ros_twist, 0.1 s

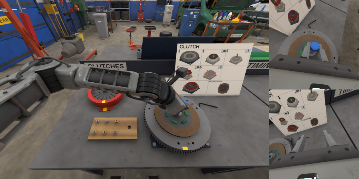R 343 -530 232, 76 -7 -64, -9 -100 0, 60. L 349 -191 137, 20 -74 -64, -96 -26 0, 24. Base. Head 0 44. Camera 122 0 438, 72 0 -70, 0 -100 0

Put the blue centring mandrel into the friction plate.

right_twist: {linear: {x: 0.000, y: 0.000, z: 0.000}, angular: {x: 0.00, y: 0.00, z: 0.00}}
right_gripper: {position: 0.060}
left_twist: {linear: {x: 0.000, y: 0.000, z: -0.021}, angular: {x: 0.00, y: 0.00, z: 0.00}}
left_gripper: {position: 0.000}
cmd_vel: {linear: {x: 0.000, y: 0.000}, angular: {z: 0.00}}
head: {pan: 0.00, tilt: 0.00}
